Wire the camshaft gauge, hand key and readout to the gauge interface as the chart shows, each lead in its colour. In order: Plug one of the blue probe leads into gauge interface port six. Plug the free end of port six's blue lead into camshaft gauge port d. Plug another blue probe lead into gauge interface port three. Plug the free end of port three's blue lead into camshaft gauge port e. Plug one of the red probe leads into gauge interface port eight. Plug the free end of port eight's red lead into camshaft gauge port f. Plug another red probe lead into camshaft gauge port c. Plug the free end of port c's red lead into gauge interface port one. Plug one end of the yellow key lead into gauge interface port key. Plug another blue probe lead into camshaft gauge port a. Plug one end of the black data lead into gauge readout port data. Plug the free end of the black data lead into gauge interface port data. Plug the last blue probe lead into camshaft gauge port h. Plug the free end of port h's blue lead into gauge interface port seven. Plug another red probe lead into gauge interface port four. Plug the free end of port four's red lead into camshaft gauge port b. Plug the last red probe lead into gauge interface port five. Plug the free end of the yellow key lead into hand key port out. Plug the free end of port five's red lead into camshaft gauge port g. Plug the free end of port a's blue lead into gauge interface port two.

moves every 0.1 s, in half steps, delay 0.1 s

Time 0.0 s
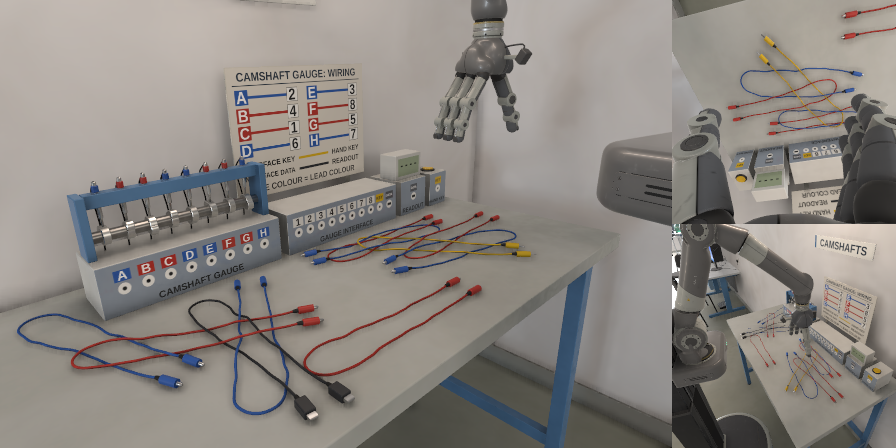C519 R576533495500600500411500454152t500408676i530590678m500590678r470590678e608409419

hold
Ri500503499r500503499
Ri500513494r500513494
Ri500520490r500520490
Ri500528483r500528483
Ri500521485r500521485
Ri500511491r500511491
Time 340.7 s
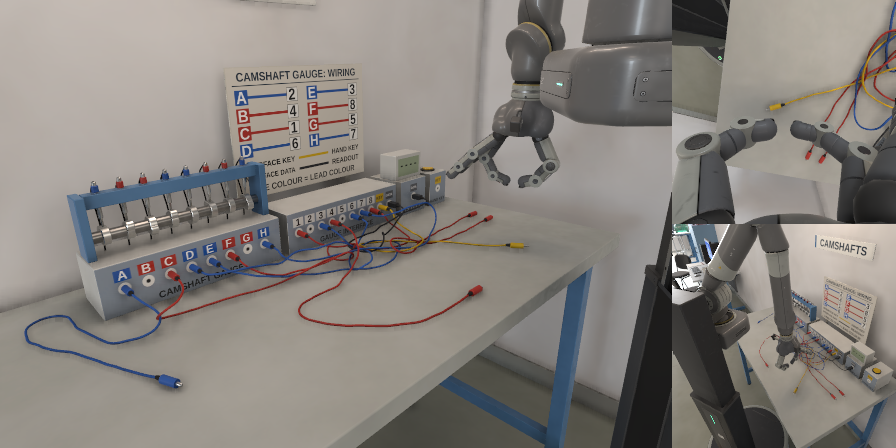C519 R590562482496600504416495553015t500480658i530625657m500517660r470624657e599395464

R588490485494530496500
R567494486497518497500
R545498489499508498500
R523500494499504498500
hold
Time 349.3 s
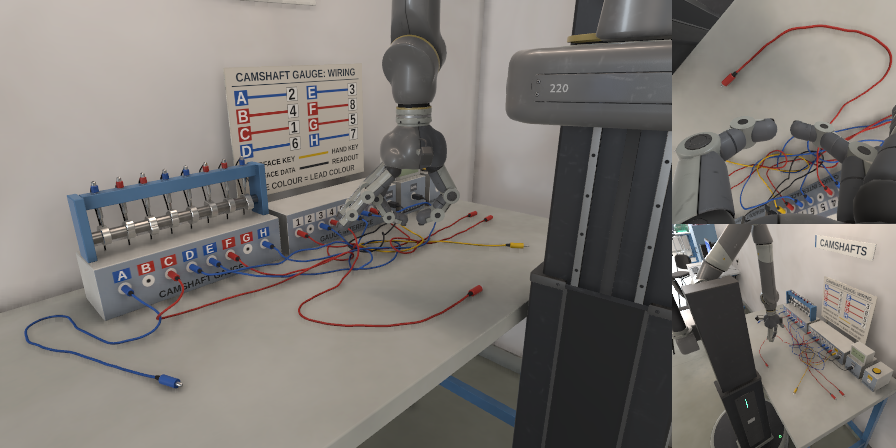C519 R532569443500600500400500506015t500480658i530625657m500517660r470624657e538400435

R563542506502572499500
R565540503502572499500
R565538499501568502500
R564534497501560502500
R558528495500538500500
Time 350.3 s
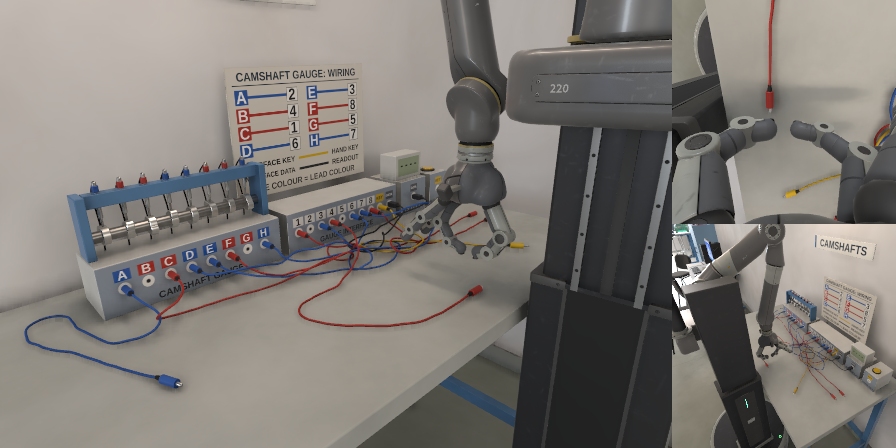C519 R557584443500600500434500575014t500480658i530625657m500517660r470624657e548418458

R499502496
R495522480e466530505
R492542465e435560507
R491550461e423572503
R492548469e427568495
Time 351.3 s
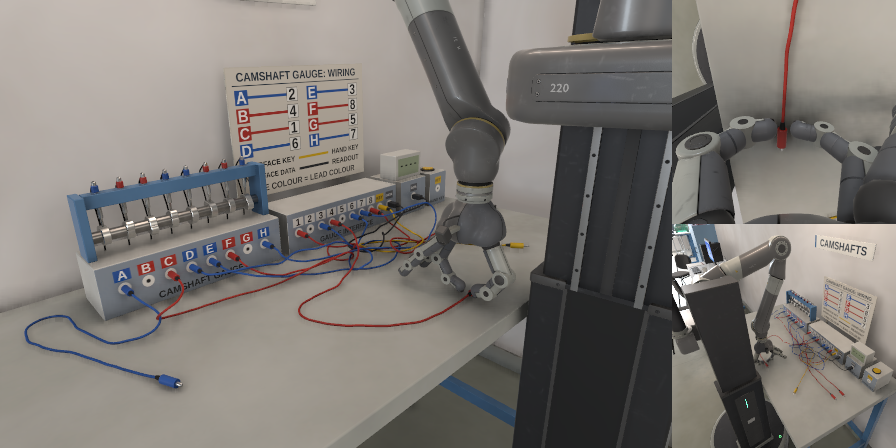C519 R555599434500600500434500575014t500480658i530625657m500517660r470624657e527438458

hold
hold
Rt500506500m500495500
R500502500
R503502501m500495500
Rt500504500m500495500
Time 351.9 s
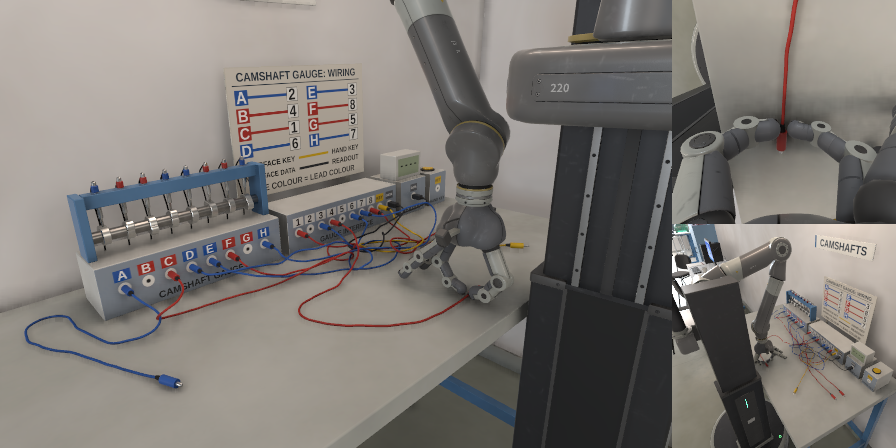C519 R555600434500600500434500575006t500484658i530625657m500514660r470624657e526440458

Rt500504500m500495500
R499500498t500504500m500495500
R497498499t500504500
R500496500t500501498i500499501m500497497r500499501
R500492500t500502498i500496504m500494496r500495504
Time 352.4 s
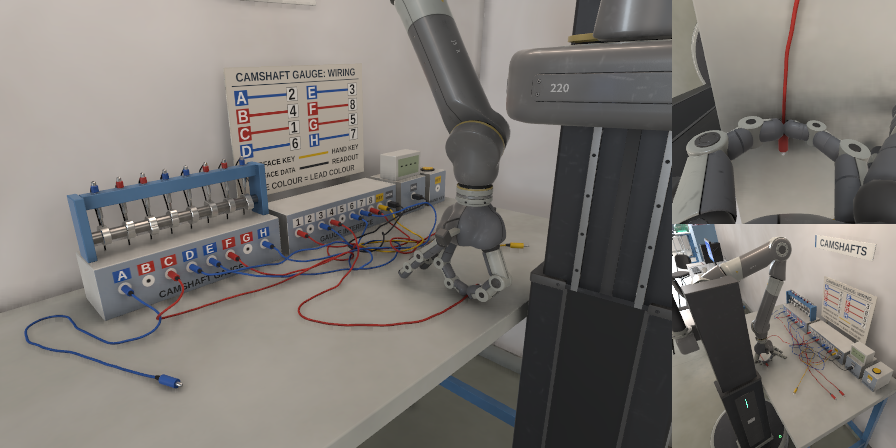C519 R555600434500600500434500575000t500488659i530625657m500509661r470624657e527439458

R500486500t500504497i500494505m500492495r500493506
R498478505i500493506m500492496r500492506
R497472510t500503498i500492506m500493496r500492506
R495470510i500492506r500492506
R495474510i500492506r500492505
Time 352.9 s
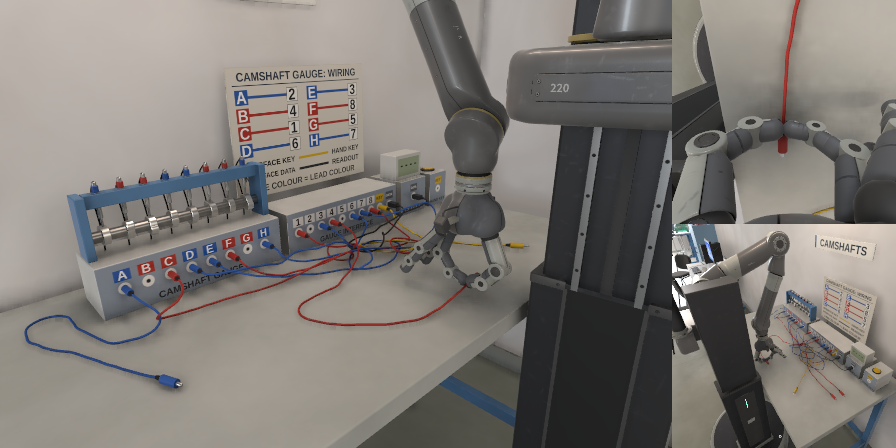C519 R555594435500600500434500575000t500488658i530616664m500509660r470614665e528433457

R496484506i500492505r500492505
Ri500492505r500492505
Ri500492505r500492505
Ri500492504r500493504
R497496503
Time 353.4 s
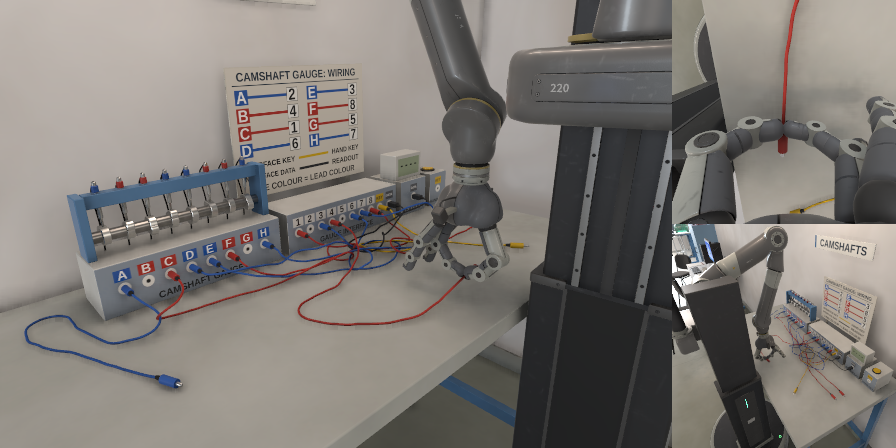C519 R554592436500600500434500575000t500488658i530604672m500509660r470602673e530428455

R479472513
R458448521500496500500i500498501r500498501
R435440507500488500500t500504498i500498501m500493496
R416444489500478500500r500498501
R404460478498468501500i500498501m500492496r500498501
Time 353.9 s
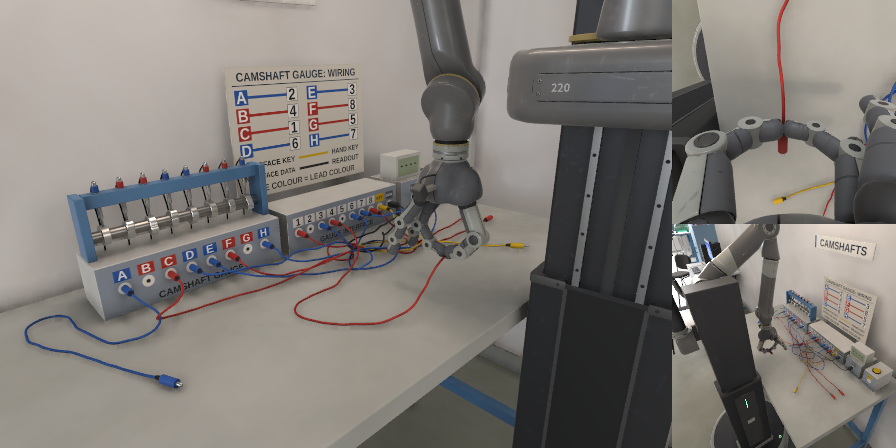C519 R543581438500600500429500571000t500488658i530598675m500509660r470598675e531416447

R398478474497460499500t500505497i500498501m500490494
R401488475497458499500t500506497i500498501m500489494r500498501
R399492475498458501500t500504498i500498501m500493496
R397494478496458501500m500492496
R396494481496458501500t500505497m500491495r500499500
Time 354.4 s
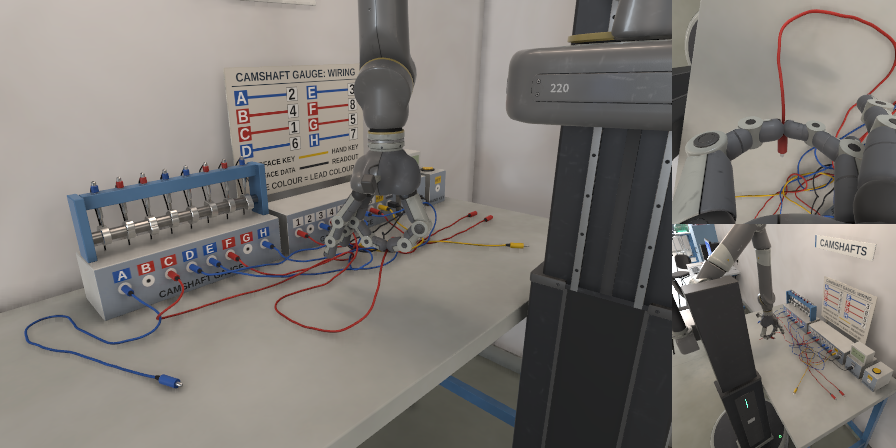C519 R516576431501600498408501539000t500488658i530596676m500508661r470596676e523408430

R395492483498458501500t500506496m500490494
R393492484498458501500t500507496m500489493r500499500
R391494484498458501500m500488493
R392494486498458501500
R392492486498458501500
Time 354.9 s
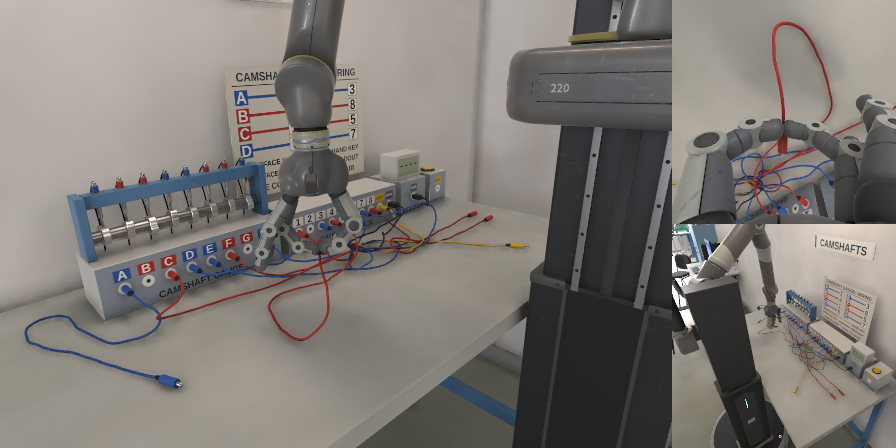C519 R486574427502600496400502499000t500488658i530595676m500508661r470595676e517411426

R391492484498458501500
R391494484498460501500
R391494484497460499500
R392494486497458499500
R392494486500458500500
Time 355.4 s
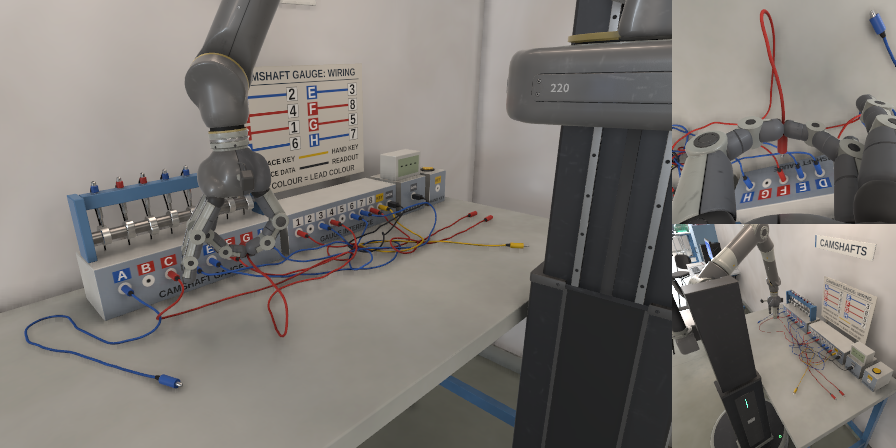C519 R456572422505600495408503460000t500488658i530595676m500508661r470595676e510420427

R392500486500458500500
R393512490500460500500
R405538505500468500500
R419558515500476500500
R444564521499488503500
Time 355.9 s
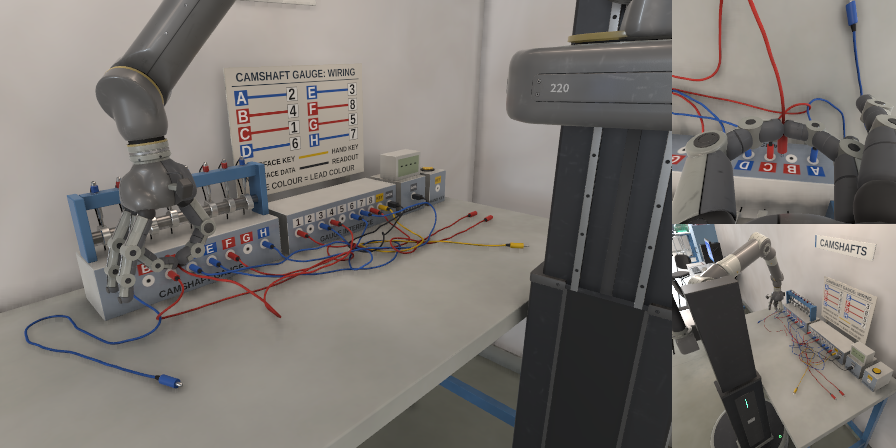C519 R428577421509600497428504430000t500488658i530595676m500508661r470595676e498440424

R465558521501496504500
R481544519
R489532512
R494516508
Rt500505497i500499500m500491495
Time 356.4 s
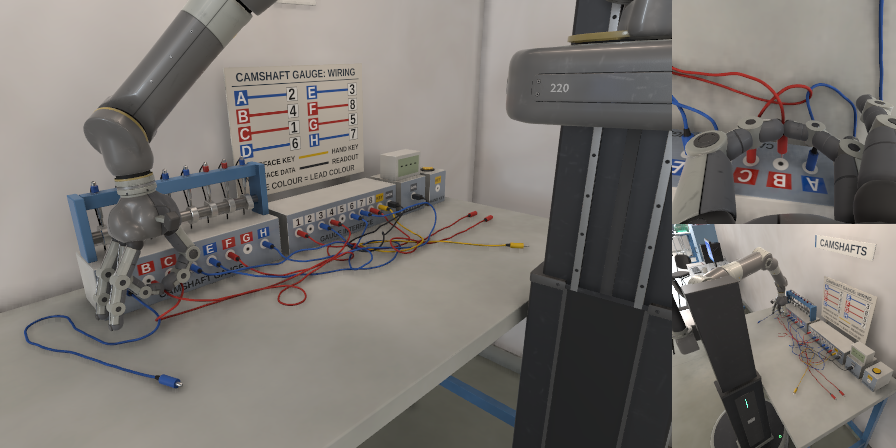C519 R421590425508600497431504428000t500488658i530595676m500508661r470595676e492459423

Rt500504498m500494496
Ri500501500r500501499
R500500500500500500500i500502499r500502499
R497502503i500502499
R492504509
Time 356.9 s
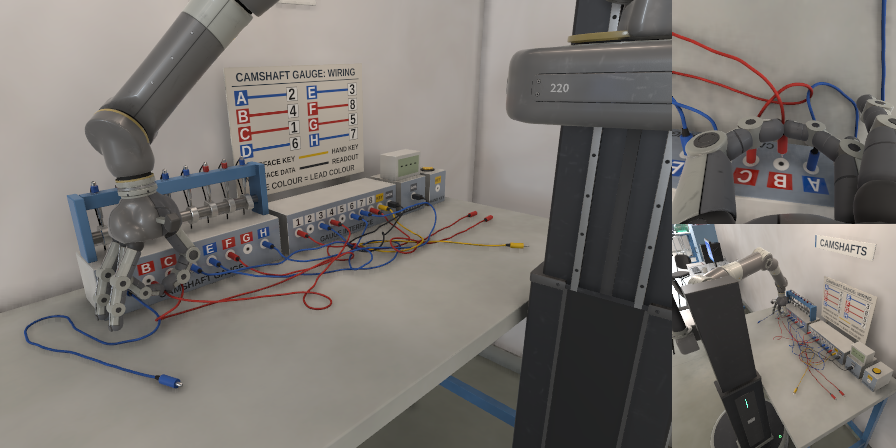C519 R420590426508600498431504428000t500488658i530596676m500508661r470596676e492459423

R489502512
R493502511
R494500508
R494500506
R494500506
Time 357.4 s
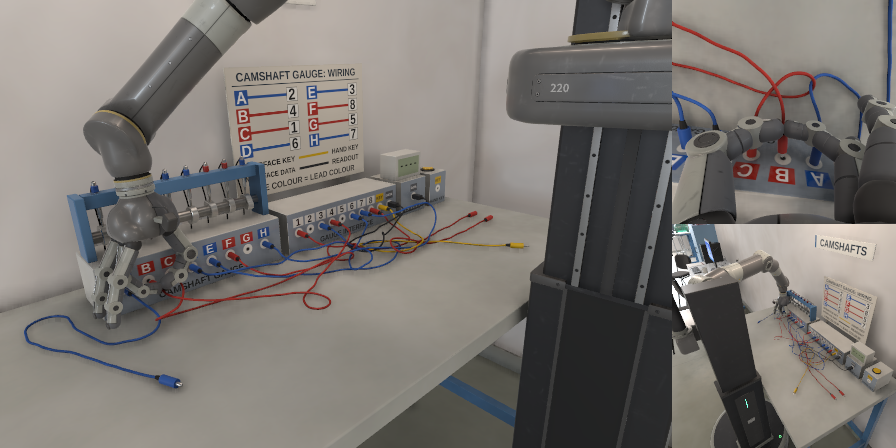C519 R418590428508600497431504428000t500488658i530596675m500508661r470596675e492462423

R496500506
R495500504m500492496
R492498501t500505497i500499501m500491495r500499500
R491496499t500506496m500490494r500499501
R491494499t500507496m500489493
